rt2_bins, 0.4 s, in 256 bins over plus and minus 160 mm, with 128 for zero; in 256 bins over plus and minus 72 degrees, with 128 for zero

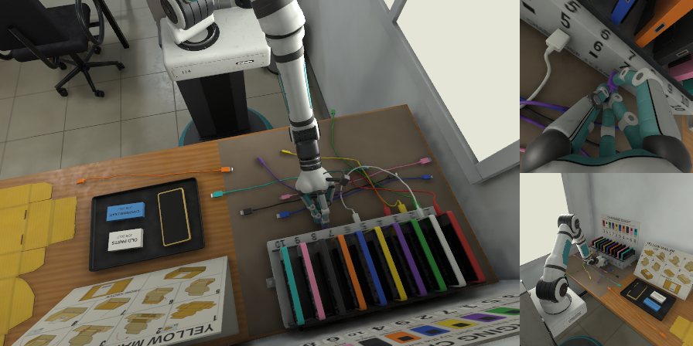R 659 259 841, 82 5 -57, -14 -95 -28, 0, tips 0 -6 150, 28 -9 146, 6 2 150, -2 10 151, -8 1 151. Base. Camera 803 66 1599, -38 6 -92, 20 98 -2

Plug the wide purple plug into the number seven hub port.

0 130 128 128 128 128 128 255 128 128 128 128 128 128 128 128 128 128 128 128 128 128 128 128 128 128
